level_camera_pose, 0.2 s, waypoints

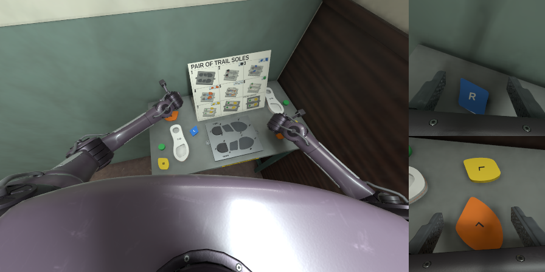R 423 622 361, 61 73 31, 46 0 -89, 87. L -213 616 554, -37 67 64, 87 0 49, 80. Base. Camera 1533, 0 89 45, 100 0 0
R606655340561573531546500411087 L447654389463567564587500549080 B500500500

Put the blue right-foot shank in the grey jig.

L446655389462567564586500551080
